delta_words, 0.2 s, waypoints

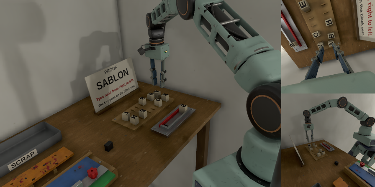R 51 464 1006, 1 100 -1, -73 1 68, 36. Base. Camera 1400, -3 46 89, 100 7 0

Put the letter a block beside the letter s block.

R left 9 down 16 away 13 ccw 6
